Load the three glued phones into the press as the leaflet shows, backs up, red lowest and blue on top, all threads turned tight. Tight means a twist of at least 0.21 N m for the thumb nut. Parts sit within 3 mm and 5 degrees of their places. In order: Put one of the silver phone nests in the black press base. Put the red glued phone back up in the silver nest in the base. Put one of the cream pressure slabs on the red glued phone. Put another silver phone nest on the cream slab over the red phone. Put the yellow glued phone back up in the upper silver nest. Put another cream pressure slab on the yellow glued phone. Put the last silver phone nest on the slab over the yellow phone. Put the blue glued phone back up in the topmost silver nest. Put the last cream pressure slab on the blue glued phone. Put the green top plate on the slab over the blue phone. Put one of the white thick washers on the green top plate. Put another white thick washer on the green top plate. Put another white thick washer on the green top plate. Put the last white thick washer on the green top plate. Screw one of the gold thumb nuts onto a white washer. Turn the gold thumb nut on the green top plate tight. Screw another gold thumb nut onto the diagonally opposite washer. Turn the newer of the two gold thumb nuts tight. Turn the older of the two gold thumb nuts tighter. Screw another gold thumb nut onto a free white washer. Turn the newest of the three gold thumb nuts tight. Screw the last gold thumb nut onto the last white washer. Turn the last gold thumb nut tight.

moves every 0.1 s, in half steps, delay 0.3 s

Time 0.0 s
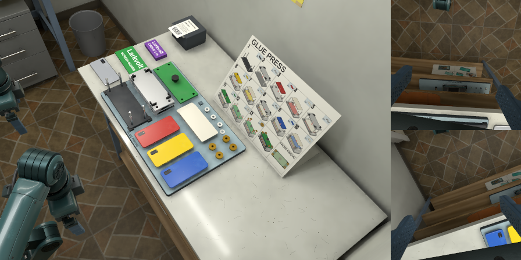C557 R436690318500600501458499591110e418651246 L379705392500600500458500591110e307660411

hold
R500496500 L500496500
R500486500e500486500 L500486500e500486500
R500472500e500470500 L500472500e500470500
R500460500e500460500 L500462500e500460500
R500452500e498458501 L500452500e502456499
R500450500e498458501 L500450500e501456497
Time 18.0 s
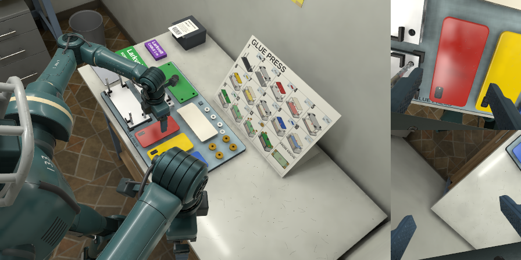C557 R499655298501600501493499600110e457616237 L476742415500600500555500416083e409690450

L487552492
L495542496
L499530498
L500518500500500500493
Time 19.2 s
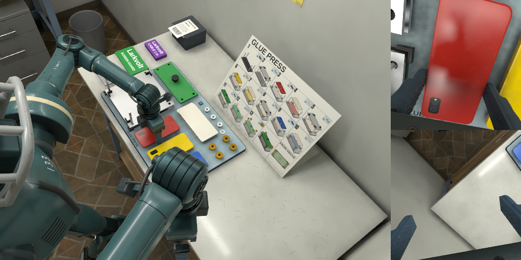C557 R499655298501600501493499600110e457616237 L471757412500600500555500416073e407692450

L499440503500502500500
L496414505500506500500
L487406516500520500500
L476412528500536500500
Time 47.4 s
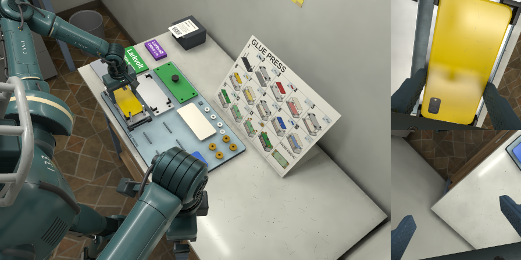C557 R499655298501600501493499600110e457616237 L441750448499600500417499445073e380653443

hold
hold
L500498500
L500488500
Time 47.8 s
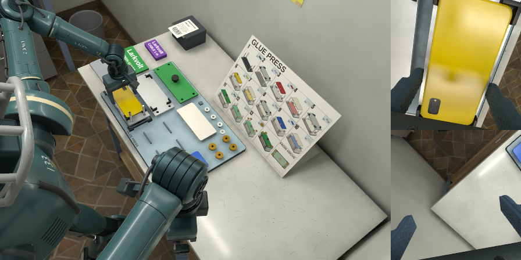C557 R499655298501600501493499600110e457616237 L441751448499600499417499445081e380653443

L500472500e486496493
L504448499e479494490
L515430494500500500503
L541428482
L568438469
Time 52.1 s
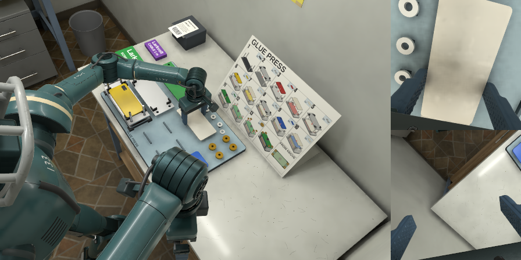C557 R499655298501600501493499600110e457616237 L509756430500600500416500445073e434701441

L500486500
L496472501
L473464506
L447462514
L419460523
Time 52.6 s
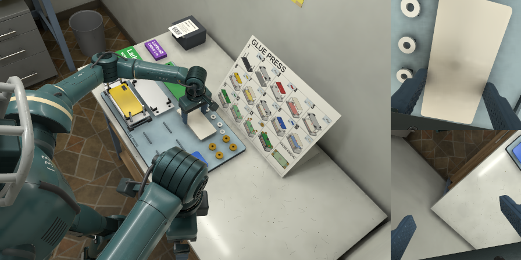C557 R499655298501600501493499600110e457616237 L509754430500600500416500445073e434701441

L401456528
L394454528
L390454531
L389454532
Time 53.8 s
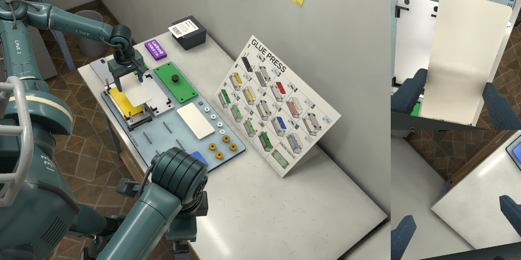C557 R499655298501600501493499600110e457616237 L447731447500600500417500445073e379651442

L498540501
L500518500
hold
hold
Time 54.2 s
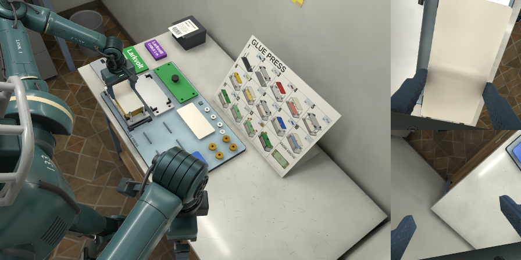C557 R499656298501600501493499600110e457616237 L441744448500600499417499445073e377650441

hold
L500506500
L500512500
L500514500
L500510500
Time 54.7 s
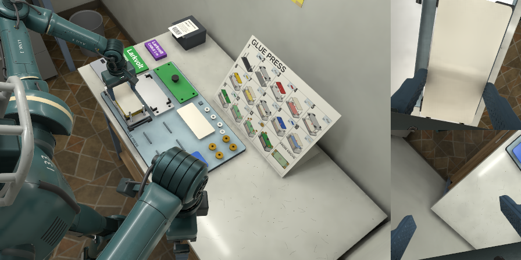C557 R499655298501600501493499600110e457616237 L441746448500600500417500445073e378651442

L500504500
hold
hold
L500502500500500500510
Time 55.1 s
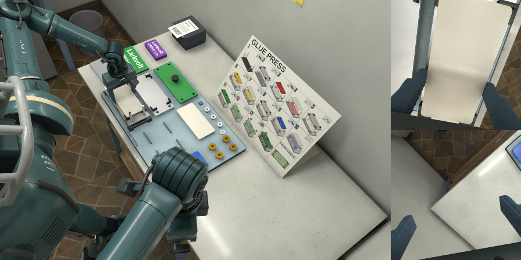C557 R499655298501600501493499600110e457616237 L441749448500600499417500445073e379651443

L500502500500500500509
hold
hold
L500494500
L500484500
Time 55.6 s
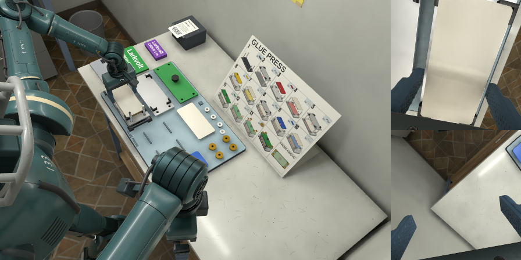C557 R499655298501600501493499600110e457616237 L441749448500600499417500445082e379651443

L509476503500500500513
L527476511
L551482521
L576490531
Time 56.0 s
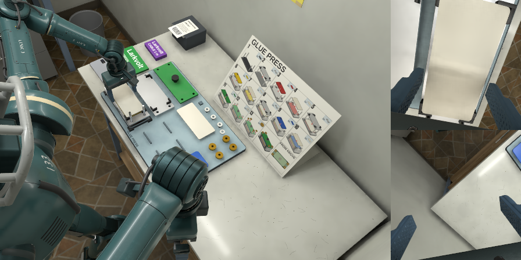C557 R499655298501600501493499600110e457616237 L441747449500600500417500445082e379651442

L587496533
L581496530
L563496525
L539498515
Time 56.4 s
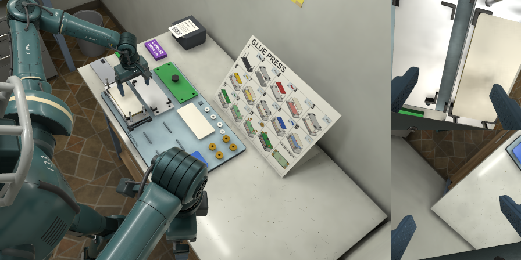C557 R499655298501600501493499600110e457616237 L454743454500600499417499445095e385656446

L522500507
L509500503
hold
hold
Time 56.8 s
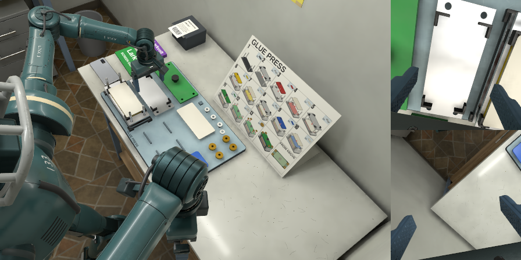C557 R499655298501600501493499600110e457616237 L466743458499600500417499445095e394667450

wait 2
L494508506
L490518514
L487534521
L487550523
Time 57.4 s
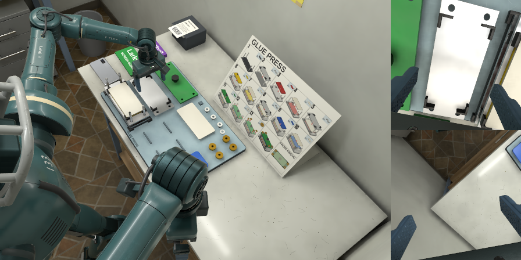C557 R499655298501600501493499600110e457616237 L467743459500600500416500445095e395668450

L490554514
L496548505
L498534501
L500520500
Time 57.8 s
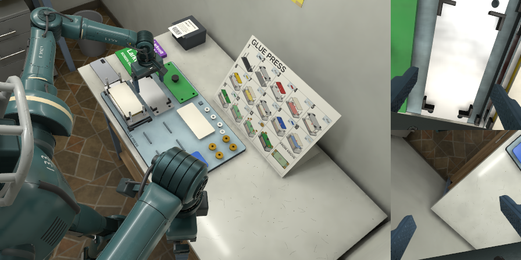C557 R499655298501600501493499600110e457616237 L465750463500600500417500445095e396668450

L500510500
hold
hold
L500500500500500500493
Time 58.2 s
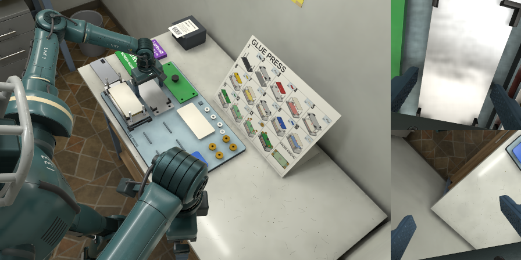C557 R499655298501600501493499600110e457616237 L464758463500600500416500445095e397670451

hold
L500500500500500500493
L500500500500500500493
hold
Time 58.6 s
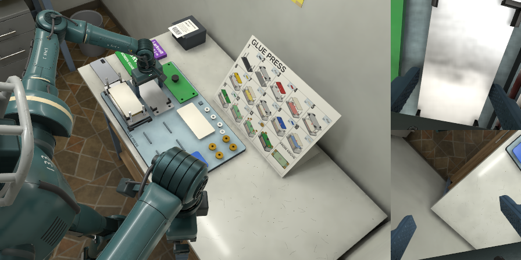C557 R499655298501600501493499600110e457616237 L464758463500600500416500445088e398670451

hold
L500498500500500500493
L500488500500500500504
L500472500
L500446500
L499424498
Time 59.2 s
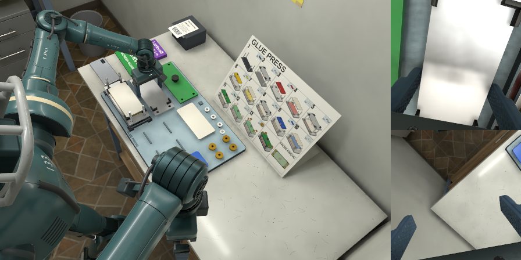C557 R499655298501600501493499600110e457616237 L464758463500600500416499445085e398671451

L490412492e468474492
L473412482
L447440464
L426470451
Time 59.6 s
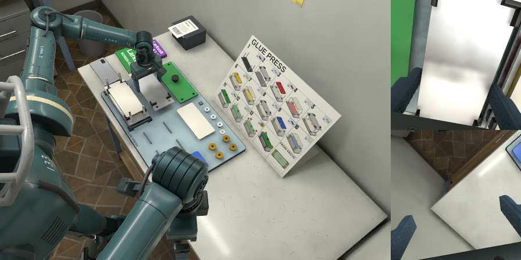C557 R499655298501600501493499600110e457616237 L464748463500600500417500445085e395667450

L422492449
L430500453
L450502466
L472500480
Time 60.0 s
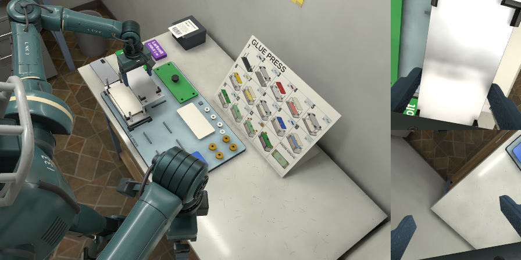C557 R499655298501600501493499600110e457616237 L453734456500600500417500445085e383656445

L489500491
hold
hold
hold
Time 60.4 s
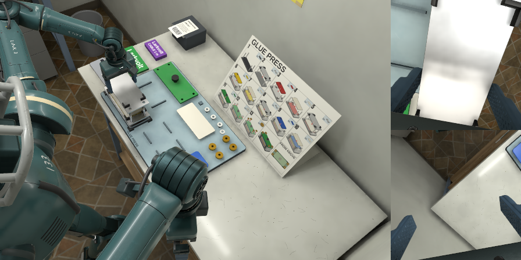C557 R499655298501600501493499600110e457616237 L442735448500600500417500445085e374648439

hold
L498506501
L498512501
L500516500
L503516501
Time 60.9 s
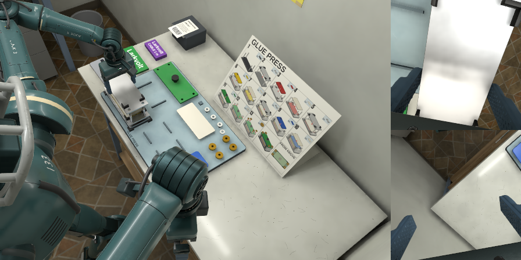C557 R499655298501600501493499600110e457616237 L442735448500600500417500445085e374648439

L500520500
L500524500
L500522500
L500518500
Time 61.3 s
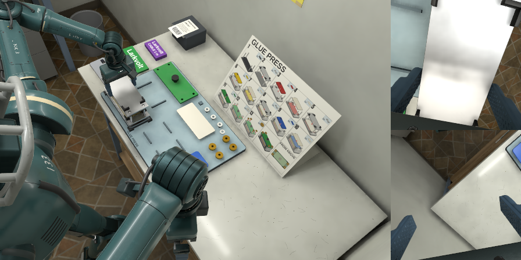C557 R499655298501600501493499600110e457616237 L442739448500600499417499445085e375649440

L500510500
hold
hold
hold
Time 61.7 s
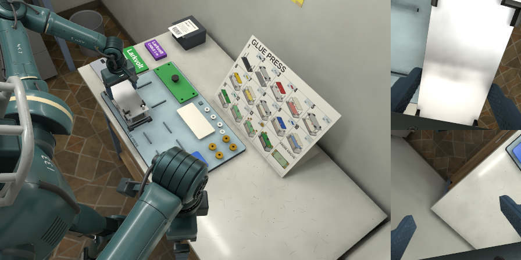C557 R499655298501600501493499600110e457616237 L441744448500600499417499445085e377650441

L500508500
L500518500
L500520500
L500514500
L499506498
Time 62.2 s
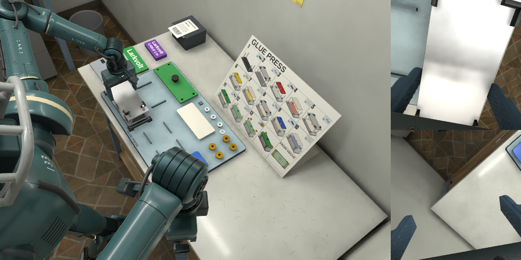C557 R499655298501600501493499600110e457616237 L441745448500600500417499445085e378651442

hold
hold
L500500500
L500502500500500500510
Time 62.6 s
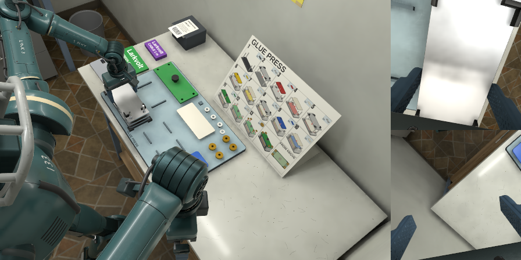C557 R499655298501600501493499600110e457616237 L441748448500600499417499445085e379652443

L500502500500500500508
hold
hold
L500498500
L500486500
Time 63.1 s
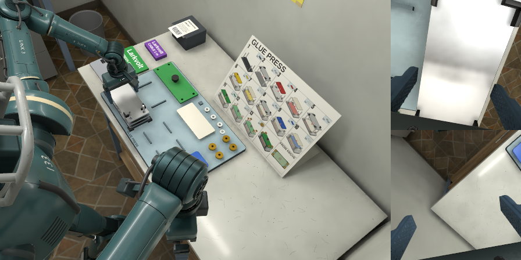C557 R499655298501600501493499600110e457616237 L441748448500600499417499445093e379652443

L502472499e486498493
L506448494500496500500
L512430485500490500493
L528434467500478500500
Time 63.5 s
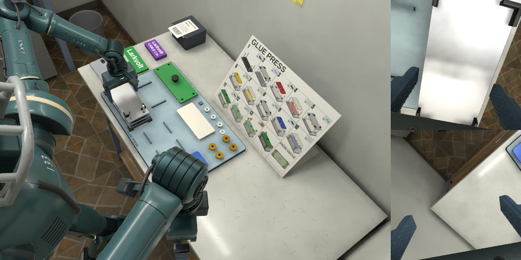C557 R499655298501600501493499600110e457616237 L441746448500600499417499445093e379651442

L545456445500466500493
L554482434500458500500
L558502432498456501500
L558512429498456501500
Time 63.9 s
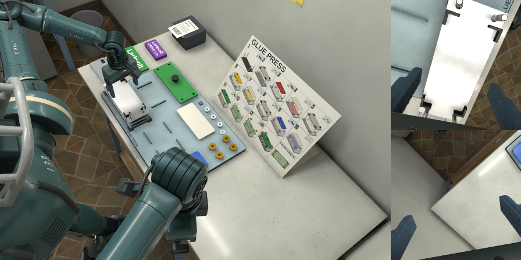C557 R499655298501600501493499600110e457616237 L446733443500600500424500435086e376649440

L558514429500456500500
L560512428500454500497
L561512430500452500500
L559512431500454500500
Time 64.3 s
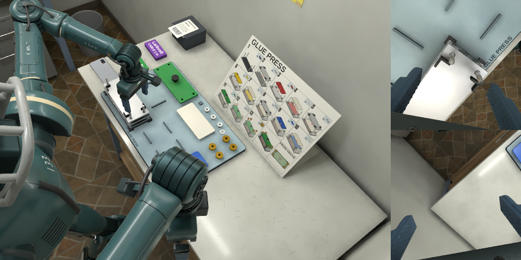C557 R499655298501600501493499600110e457616237 L459733428499600500449499414086e387657447

L558512429499454498500e594600492
L560512428501454497500
L560512428502456499500
L560514428500456500500
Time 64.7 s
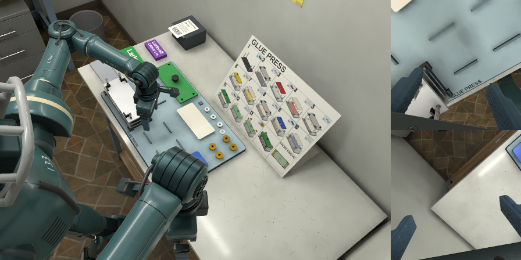C557 R499655298501600501493499600110e457616237 L474736410500600500486499401083e411684451

L560512428500454500500
L559512426499454498500e587530453
L558512429499456498500e579504459
L552510438500460500500e570498460
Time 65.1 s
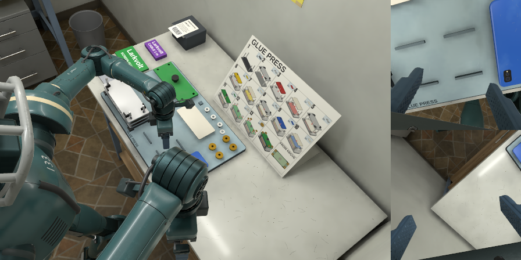C557 R499655298501600501493499600110e457616237 L486738396500600500516500401083e427697445

L543508446500466500500e557494466
L532506462499476498500e538496474
L519504478499484498500
L508502490
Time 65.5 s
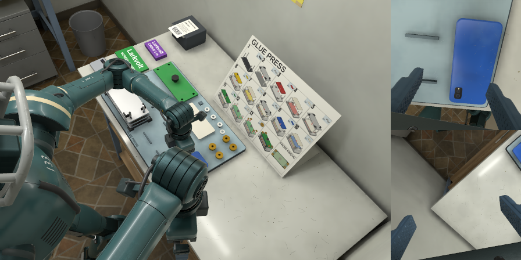C557 R499655298501600501493499600110e457616237 L498741382500600501547501411083e445701435

hold
hold
hold
hold
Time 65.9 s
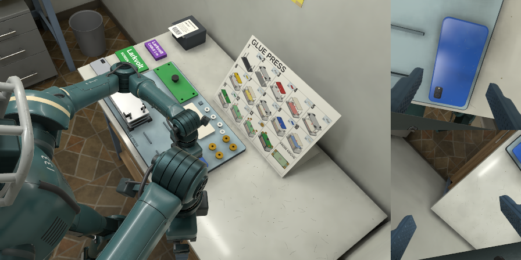C557 R499655298501600501493499600110e457616237 L501742377501600500555500417083e451701431

L492508496
L486520490
L479540487
L479554487
L486554493
L496540498
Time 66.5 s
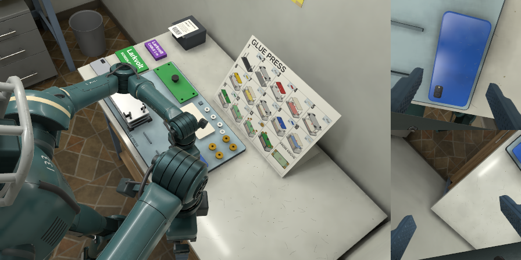C557 R499655298501600501493499600110e457616237 L500745376501600500555500417083e450702431

L499530498
L499520498498500501493
L500510500
L501502502500500500493
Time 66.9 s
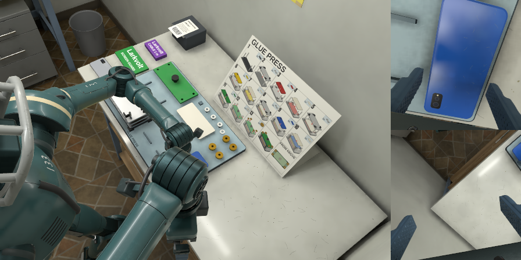C557 R499655298501600501493499600110e457616237 L497755374501600500555500417083e448706431

L500500500
L500500500500500500493
hold
L500498500
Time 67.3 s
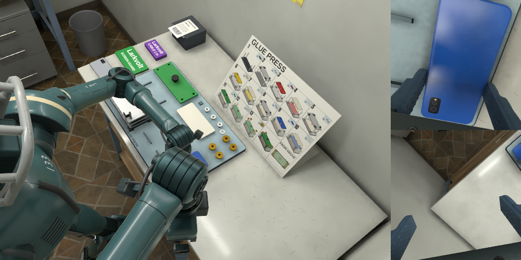C557 R499655298501600501493499600110e457616237 L497757374500600500555499416074e447707431

L500488500
L499474503
L493456512502506499500
L482444524502516499500
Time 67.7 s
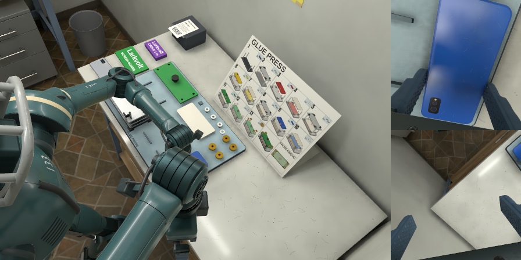C557 R499655298501600501493499600110e457616237 L497757374500600500555500416073e447707431

L467450544500528500500
L454466560500536500500
L448476569500540500500
L446476573501544502500
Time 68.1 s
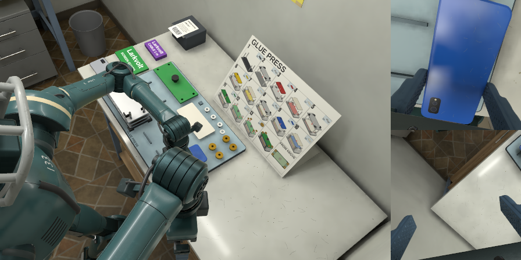C557 R499655298501600501493499600110e457616237 L494747378501600500548500412073e446704433

L447476572501544502500
L447476572500542500500
L447476572500544500500
L447476572500544500500
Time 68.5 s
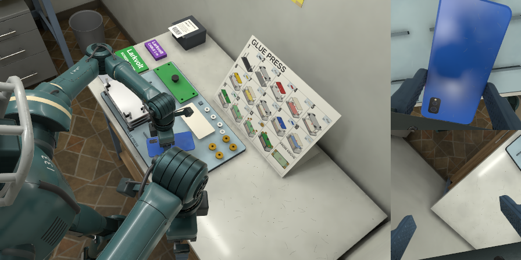C557 R499655298501600501493499600110e457616237 L482742393500600500518500402073e431695444

L447476572500544500500
L446476570501544502500
L447474572501544502500
L447474572500542500500e412440484
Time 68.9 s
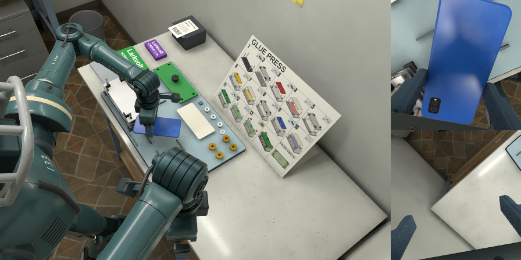C557 R499655298500600501493499600110e457616237 L471736409500600500485500401073e410682451

L447476572500544500500
L447476572500544500500
L447476572501544502500
L448478574502544499500
